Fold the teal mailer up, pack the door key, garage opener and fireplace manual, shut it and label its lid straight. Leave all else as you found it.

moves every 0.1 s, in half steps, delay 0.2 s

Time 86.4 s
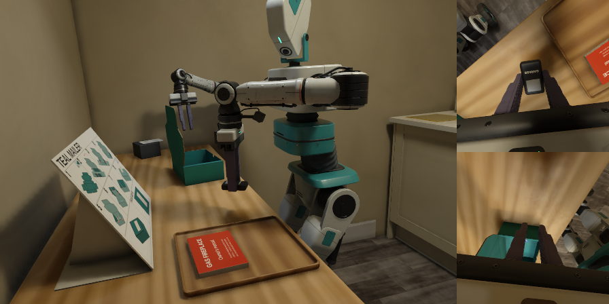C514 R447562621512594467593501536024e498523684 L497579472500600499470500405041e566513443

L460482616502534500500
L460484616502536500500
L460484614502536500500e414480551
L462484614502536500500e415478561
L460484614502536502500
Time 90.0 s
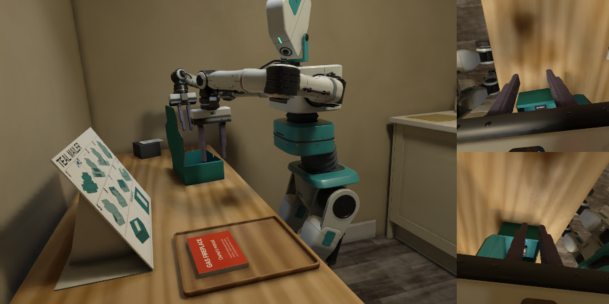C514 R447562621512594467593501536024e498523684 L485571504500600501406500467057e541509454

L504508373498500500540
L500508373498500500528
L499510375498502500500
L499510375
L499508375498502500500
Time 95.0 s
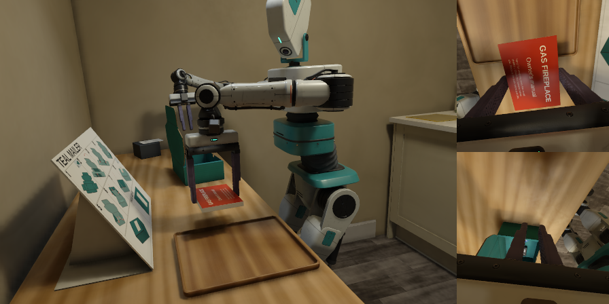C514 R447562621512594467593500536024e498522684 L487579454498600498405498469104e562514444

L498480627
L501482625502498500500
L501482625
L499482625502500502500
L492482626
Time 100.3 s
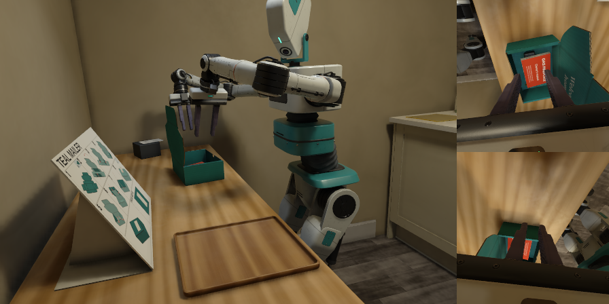C514 R448562619512594468593500536024e497523684 L473547538474589539407488465050e537508457

R529528421504500501500 L419428473553508528500
R528532415 L413450486543506522500
R530530417502500500500 L426468496532506517500
R526524433 L458484500517502508500
R519516450 L486494500506500503500
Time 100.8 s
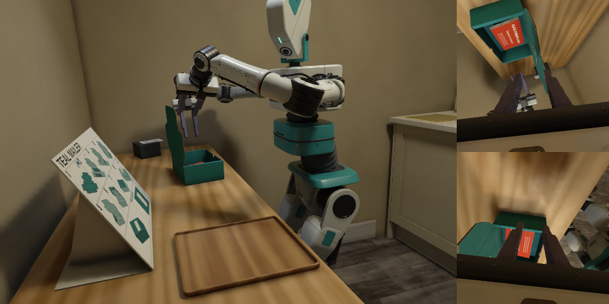C514 R455569601512595470593500536040e492526676 L456530530462558572408483465046e543520451

R510508475500500502500
R503502492
hold
hold
R498520502 L491514521
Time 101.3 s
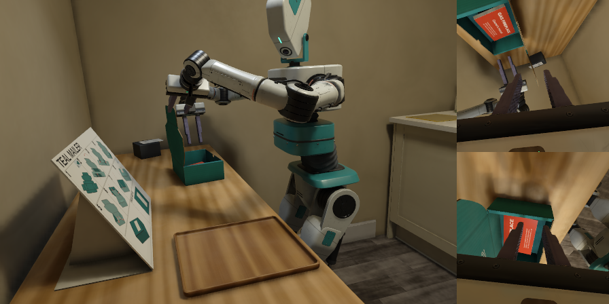C514 R458572592511595471593501536040e490528672 L453528530461554575408483465046e543521452

R498540502 L480528540e482502512
R498546502 L475534547
R498540502 L478526539500498500460
R500524502 L489516523500498500460
R500518502 L497506508500500500460
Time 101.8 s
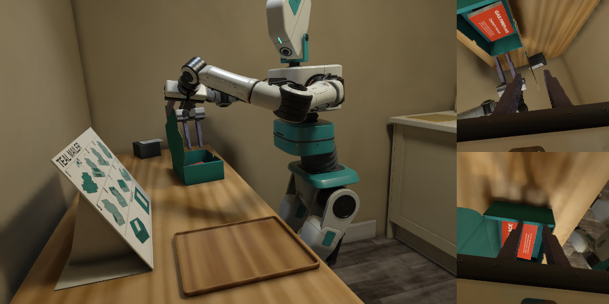C514 R458580592511595471593500536040e491531673 L449534538461554575408483465046e538522455

L498504502500500500462
L498502500
hold
hold
hold
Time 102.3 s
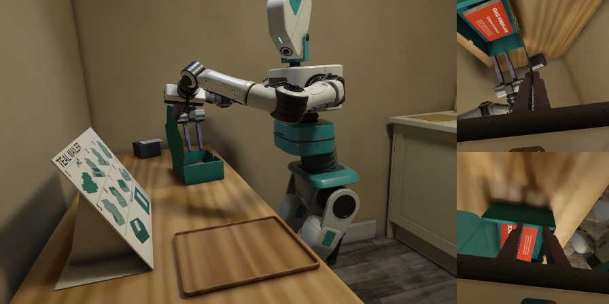C514 R458580592511595470593501536040e491531673 L448535540461554575408483464003e537522456

L498500500499500506500
L508502503490500527500
L519506507481498552500
L523512507474498569500
L519516507469500576500
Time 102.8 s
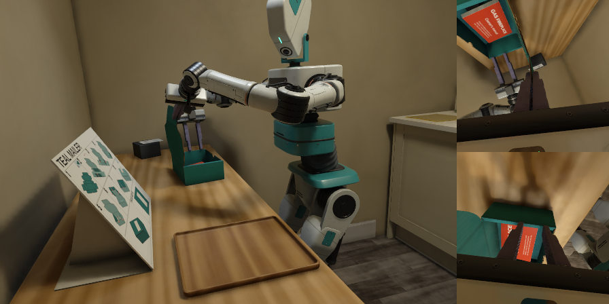C514 R458580592511595470593501536040e491531673 L451536541451551571414463466002e543523452

L514518504472500573500
L511518506475500565500
L507520505475502561500e531564498
L504520503476502559500e529584506
L501520504478502559500e531588512
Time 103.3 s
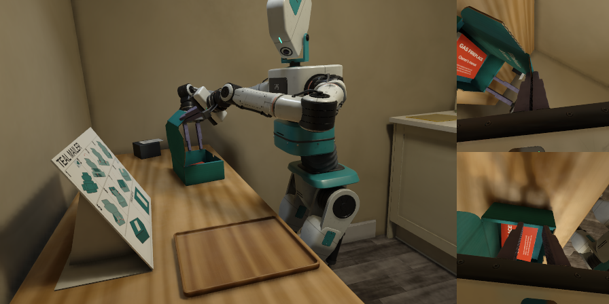C514 R458580592511595470593500536040e491531673 L455539543425528561452414481002e556533447

R500518502502500500500 L501518504478502554500e530584518
L499516504482502544500e530590530
L495514503484502540500e531594541
L494514501484502540500e530586545
L492514499484500544500
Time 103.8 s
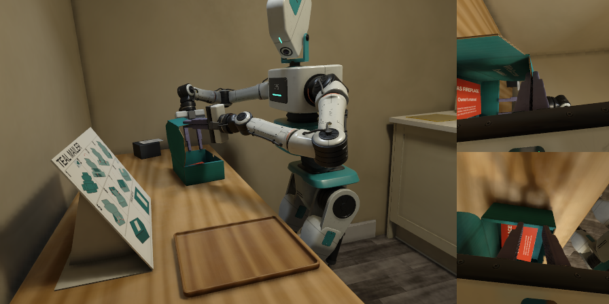C514 R458580592511595471593500536040e491531673 L457544543419497558504400501002e565558453

L492514497481498546536
L494504497494498513500
L494490497513498465500e490492497
L496480499525498437500e475478488
L500480502529500425500e458466486
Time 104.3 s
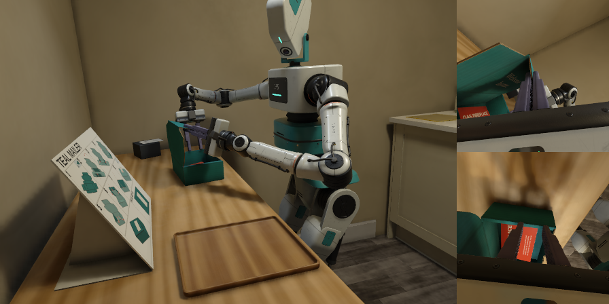C514 R458580592511595470593500536040e491531673 L456545543420486559524403510002e569567459

L496482497531500422500
R500516502502498500510 L499480494529500423500
R497490506 L516472474526500431500
R494456511500500500500 L541464449520498440512
R474436539 L551478422507488436500
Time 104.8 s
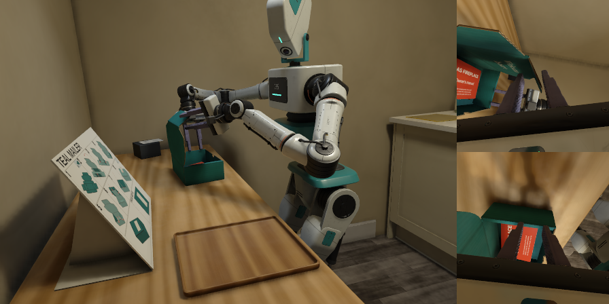C514 R458580592511595471593500536040e491531673 L456539542424525560456412483038e556554455

R449446574 L550504406492478426500
R428454585 L536528402483472421500
R417452573 L525546407477472418500
R409444542497500504500 L509572422475478418500
R402440510497500506500 L488592442473484421500
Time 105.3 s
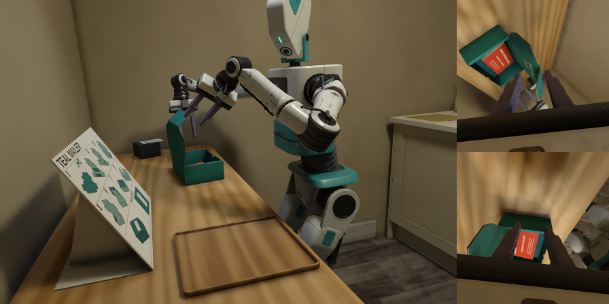C514 R443564610511595470593500536050e491523674 L469540516451575544413462468050e549534450

R414458480502500502500 L466580471478492440500e416462553
R437482457504500499500 L452548497487496466500e430464551
R467496465506500499500 L465522505492498485500
R488500484504500501500 L485510504
L496506501
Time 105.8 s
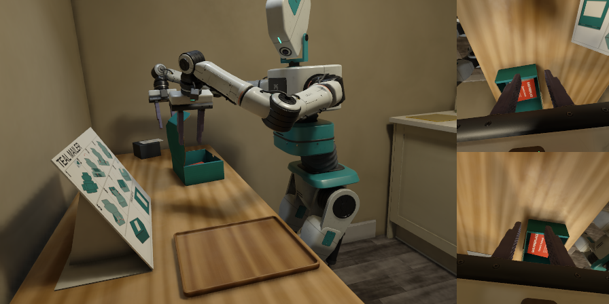C514 R424555605512595471593500536050e483513652 L462555509489595529407501464050e530526462

hold
hold
hold
hold
L498502502
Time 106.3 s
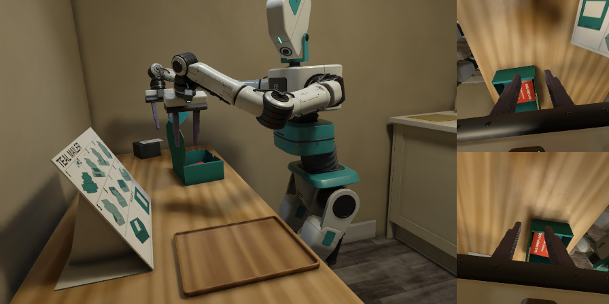C514 R424555605511595471593500536050e483513652 L461556509489595528407500464050e529526463

hold
hold
hold
R509500479500500502484 L493500521500500502484
R518500458 L486500540
R521500452498500502500 L483500548499500504500
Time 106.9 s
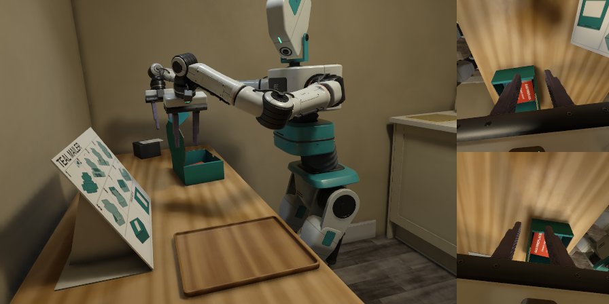C514 R425555603511595471593501536050e483514652 L460556511488595528407499464050e529526463

R518500456497500504500 L484500542
R512500473500500502460 L492498527500500502466
R503500492500500500466
R500500500
R502500500498504500500 L500500500500496500500
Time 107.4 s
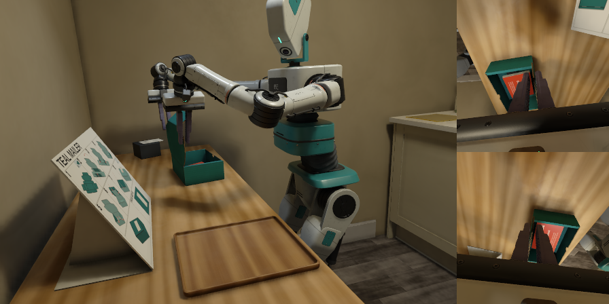C514 R428555595509595471593502536002e483515652 L457556520487595528407497464002e524525468

R508500503498524498500 L508500503502476498500
R516500502501544496500 L515500508503454496500
R522500503501556496500 L518500515503444496500
R526500502498560498500 L520500519502442498500
R527500498498562498500 L519500523502440498500
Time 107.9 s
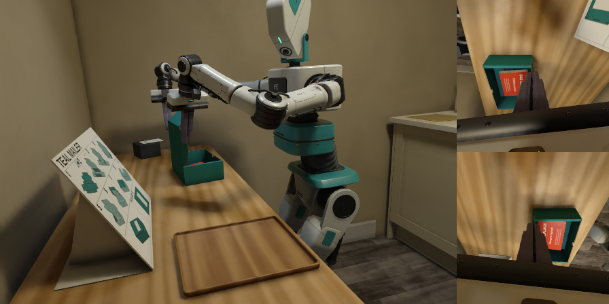C514 R432556595502595469600501509002e485517660 L460556522480595524421499438002e526526466

R527500494500562498500 L517500525502438498500
R526500489500562498500 L514500526500438498500e488484510
R526500487500560498500 L512500528500440498500e486474512
R524500485500560498500 L508500529502440498500e481468520
R523500483498560500500 L504500529502440498500e476460525
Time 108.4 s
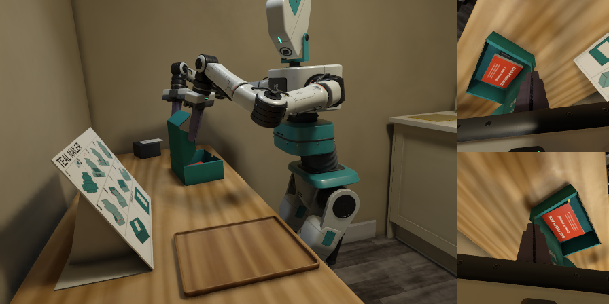C514 R439555593485595473588501452002e488519670 L464556528470595509469499405002e525523467

R521500481498560502500 L502502529500442502500e478450529
R521502479495560503500e494490487 L502504529499442504500e477458533
R519504476495560507500 L500506528501444508500e479460535
R517508476492556511500 L497510524500448514500e483456534
R515520478486544526500 L493520505494470529500e499468510
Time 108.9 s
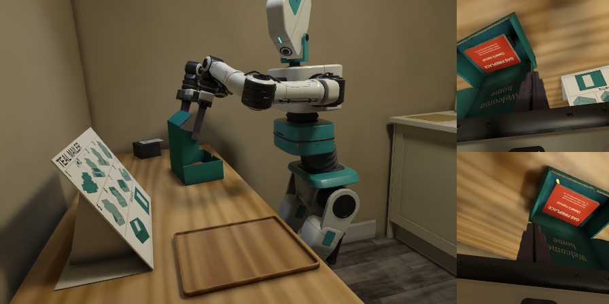C514 R445556588467593485542501409002e487516667 L465556536465593489529499404002e519512476

R513532480482528544500 L488532486488492545500e510498483
R513540482483516550500 L489542476487508553500e519522466
R509544481487510553500 L488548470485514552500
R504548482491506551500 L486550470483516550500
R502544482491504547500e497546479 L488548472485516546500
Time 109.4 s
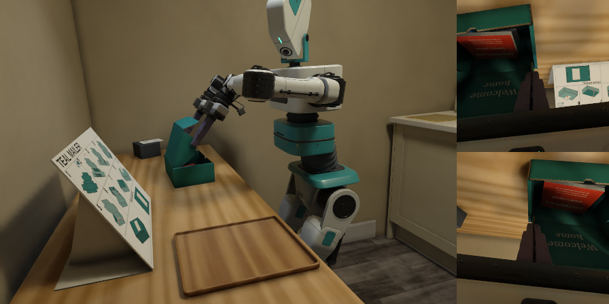C514 R448564583431570482523498403002e489525669 L462564532432570478532502405002e521511473

R505532480493502533500e483478463 L493538481489512533500
R504520482497500520500e469402445 L497528492496506518500e500510498
R500514488500500514500e471352417 L494522497498504512500e485460518
R497512494500500514500e485354393 L495524503496508512500e470414552
R492510497500500514500e500384387 L494522497495508509500e467390580
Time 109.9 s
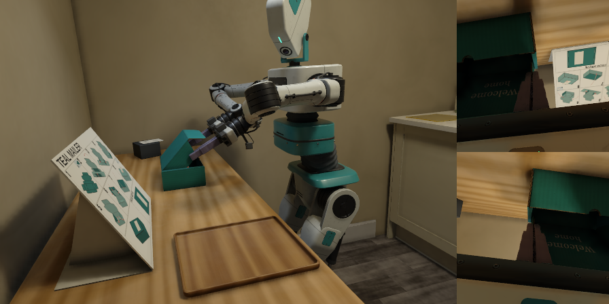C514 R450574579412542480521498402002e484514656 L461573527411541479523501403002e521515472

R492502499501500508500e505432424 L495514493497504504500e483420562
R492496499e506470471 Le497466524
hold
hold
L498500500500500500500
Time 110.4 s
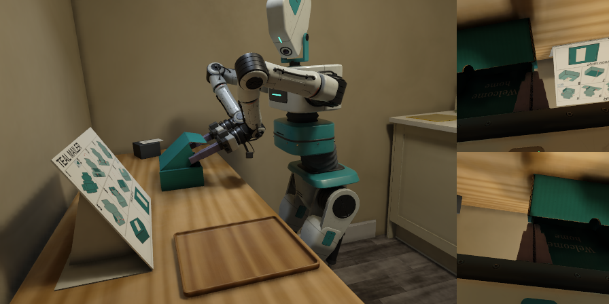C514 R449575579410538480521500402002e484498641 L460574527409536480521500402002e516500484

hold
hold
hold
L500500500500500500500
hold
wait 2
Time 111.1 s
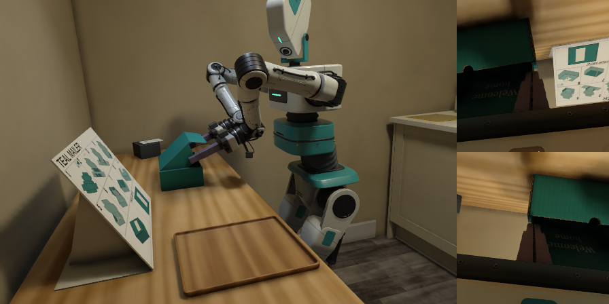C514 R449575579410538480521500402002e484498641 L460574526409536479522500402002e516500484

hold
L500500500500500500514
hold
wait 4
L518500504503502494500
L549502509504504486500
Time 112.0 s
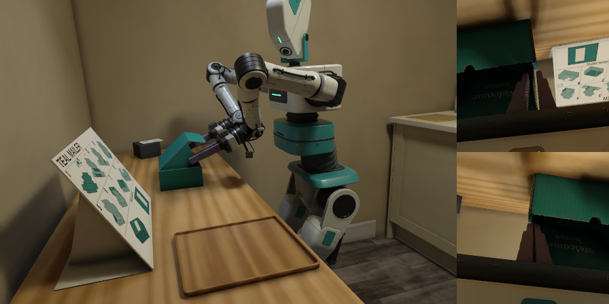C514 R449575579410539480521500402002e484498641 L460574527409536480522500402016e516500484

L566496493501506476500e531462468
L564486461496512459500e581426425
L551480440491518448540e628418391
L531478436491526448540e647430403
L517478438491530452540
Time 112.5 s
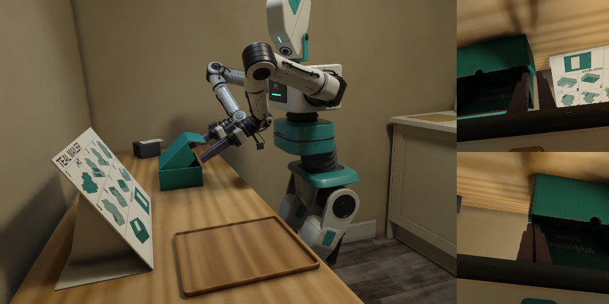C514 R449575579410538480521500402002e484498641 L475572520422561486512493401016e533487468

L504478456488534456540
L495480477487538462540
L488480486487542466534e521490497
L488482486487544466500e498522486
R500500500500502502500 L490484484485546462500e474540484
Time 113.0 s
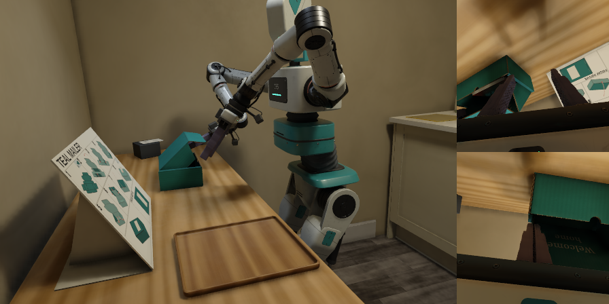C514 R449575579410538480521500402002e484498641 L475566510446584498479484404096e556476460

L490482482483552459500e454542498
R498500500 L488480488484558455500e439524520
L479480509490568454500e414512553
L469480534496578453500
L465482552500574458500
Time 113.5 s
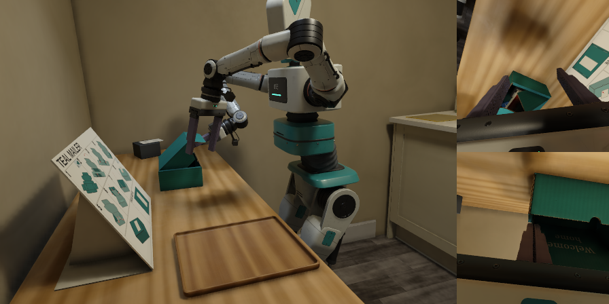C514 R449575579410538481521500402002e484498641 L472560506483599504431491429100e541484463

L464486558503564464500
L468492570504548472500
L473496593502526484500
L476500602501508494500
L479506594
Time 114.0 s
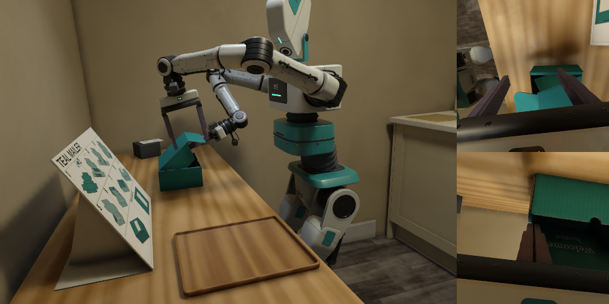C514 R449575579410539481521500402002e484498641 L462557526523597505405523480100e516491492

L484514570500500500500
L490526541
R500498500500500502514 L494526515
L497514504
L500504500
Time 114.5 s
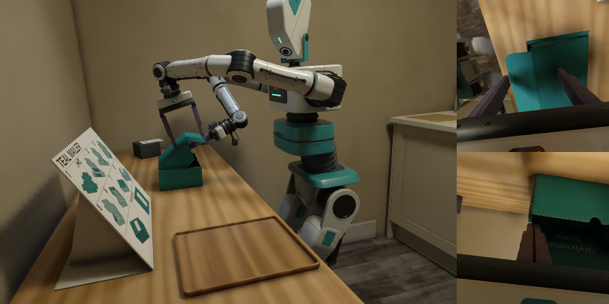C514 R449575579410539481521500402002e484498641 L459561542524597505405524481100e510496506

hold
R500502500
hold
R514500504500500498500
R545496510501500490500
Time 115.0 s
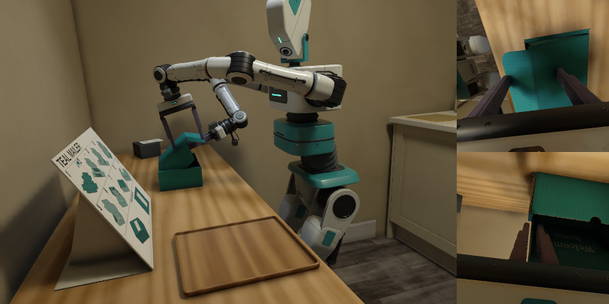C514 R449575579409538481521500402016e484498641 L459562542523597505405524481100e510496506

R559492528507498479500e514466530
R549486555519492468500e536432586
R527482579526484459528e569424645 L498504500
R505480592530478458500 L494510499500500502500
R485478593533474466500e607454646 L490516499499500504496
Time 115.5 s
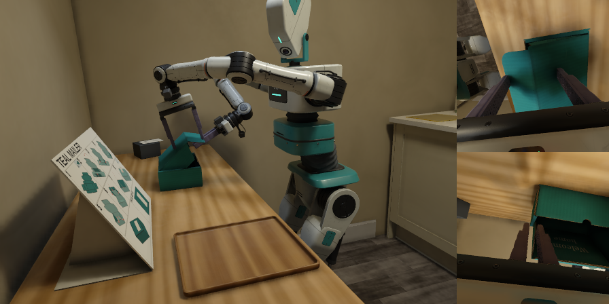C514 R460572588419556482525505403016e492486659 L459562542523597505405524481100e510496506

R461482591538468487500e585514627 L486520496499500508500
R445488593544462506500e563568616 L482520496496500512482
R439494601546460517500e562592608 L480516495496500512500
R437494602546458521500e568598590 L480514495499498510470
R437494600546458521500e571598572 L486514496499500508500
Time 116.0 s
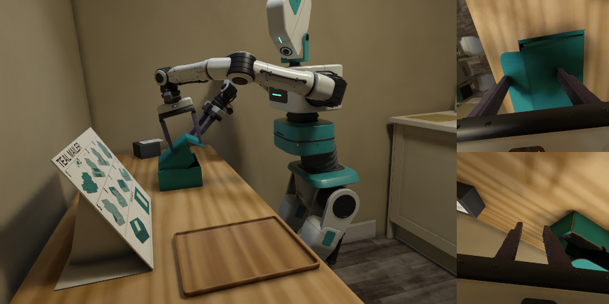C514 R449567617432571485555537425044e515493695 L455566542515599503403515480083e510496504

R438494598546460519500e569592556 L490516497497500510487e503490494
R438494598546460519500e561580539 L492518497496500512500
R438494598546460521500e558558530 L498520500496500516492
R438494598548458521500e550538519 L498526498494500525500
R438492598548458521500 L498530498494500531500
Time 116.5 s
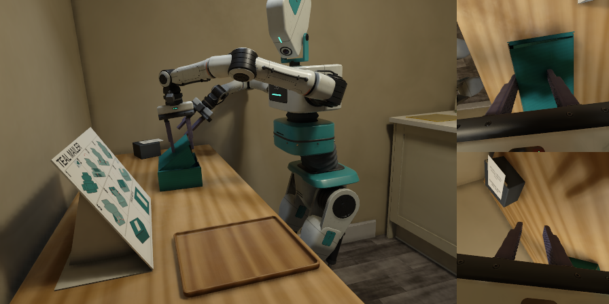C514 R432566644425564485566570472044e533516709 L452569541503600500402503480057e513493500

R438490596546460521500 L504528499493500533500
R441492591544462518500 L508526501494500531512
R451494576536468515500 L514522502497500522500
R466494556527476512500 L522518503499500508530
R484498528515488506500 L530514504501500490500
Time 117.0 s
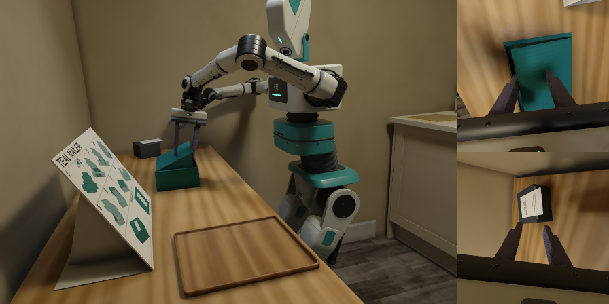C514 R417564667420558482554581521044e539520711 L453575541474597495405474481054e519484492

R495500507 L527512506503500480536
R498500500502500500500 L514506504502500484500
L506502503
hold
L506506503501500494500
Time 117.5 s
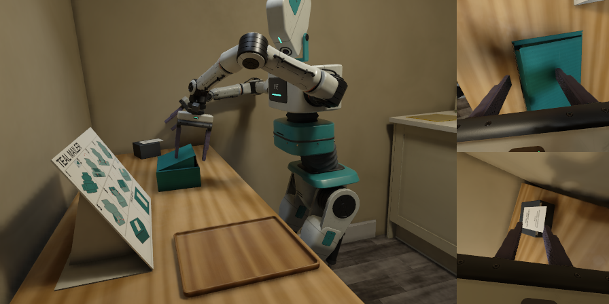C514 R414563672420556481549581533044e539520711 L458577542480598496404480480095e518486492

L510514503504500482500
L516522504506500473500
L514524502506502473500
L510522503505502478500
L506518503
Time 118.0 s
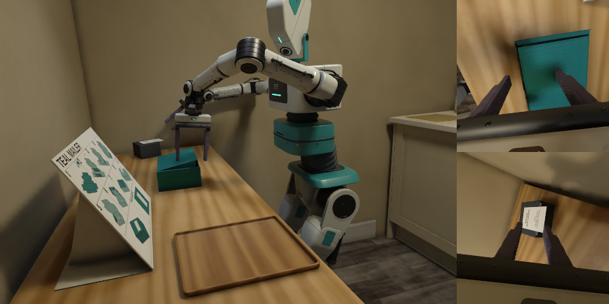C514 R414563673420556481549581533044e539520711 L460579543493600498402493479094e515491493

L504504503
L504478503
L502446498503500496534e513474496
L492416485512500502500e524468473
L486410468524500503500e534478442
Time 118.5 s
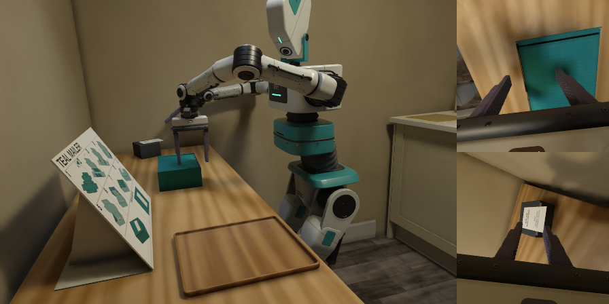C514 R414563673420556481549581533044e539520711 L461576543499600501402499480094e515491493

R500500498 L479420451538500505500
L472432438547500509500
L469436433549500509500
L471438435547500509500
L475450448539500508500
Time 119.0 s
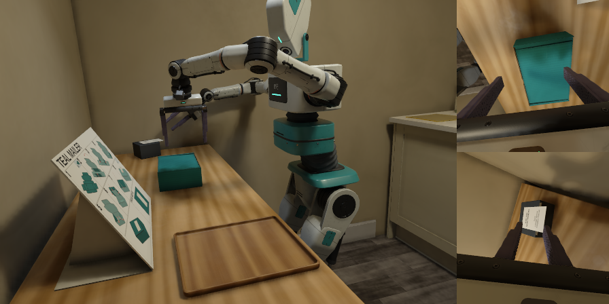C514 R414563672420556481549581533044e539520711 L455554529493593536402500480128e527492472

L481464463527500506500
L490482482514500504500
hold
hold
L500500500
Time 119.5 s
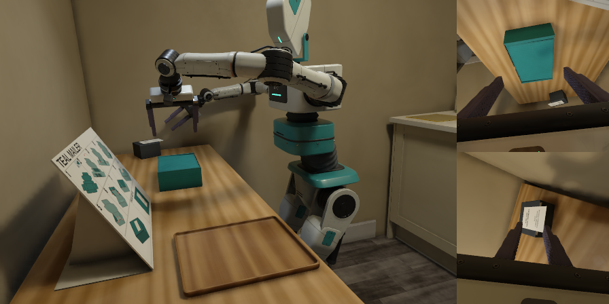C514 R414563672420556481549581533044e539520711 L451546520488583555402500480128e531498465

hold
R492516497497500504500
R482538496495498507500
R472554496495500509500
R468560496492500511500
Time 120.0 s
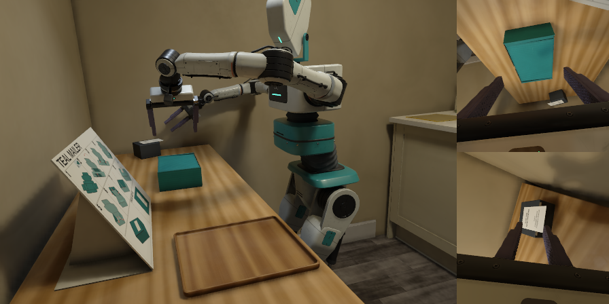C514 R412567672418554479546583532044e537519711 L451546520488583555402499480128e531498465

R467546493492500513500
R467528491492500513500
R469514490492500511500
R473508490493500509500
R479504493495500507500
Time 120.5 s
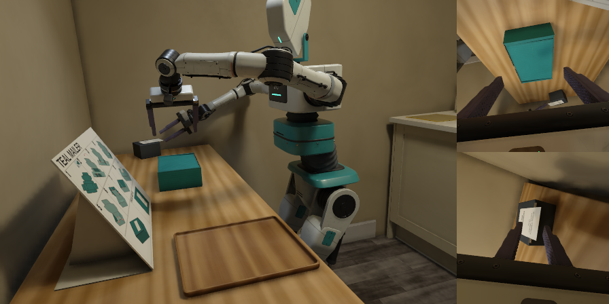C514 R403578670413543476537589526044e528520707 L451546520488583555402499480128e531498465

R488502498
R496500501498500502500
hold
R500500502500500500460
R500498500500500500460
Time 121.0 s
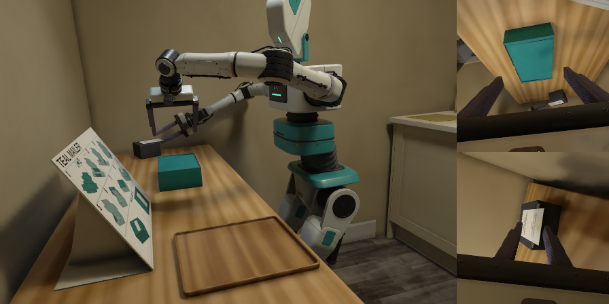C514 R400578669412539474534591523044e526524707 L451546520488583555402499480128e531498465

R500500500500500500460
R500500500502500500460
R500500500502500500479
R500500498500500500500
hold
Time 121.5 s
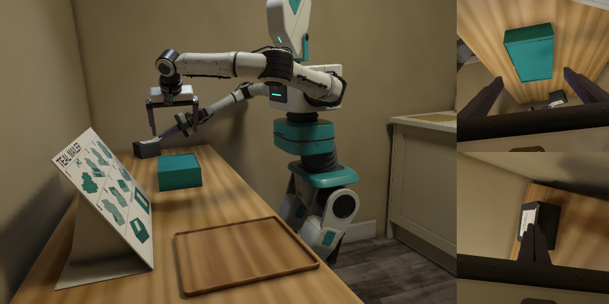C514 R400578669412539474533591523000e526524707 L451546520488583555402500480128e531498465

hold
hold
hold
L502498500
hold
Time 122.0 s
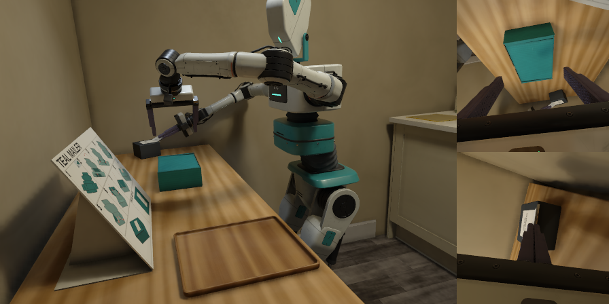C514 R400578669412539474533591523000e526524707 L451546520488583555402500480128e531498465

hold
hold
R502476500
R504452501500500500500
R506438501e517476508
R506432501e519482509 Le500502500
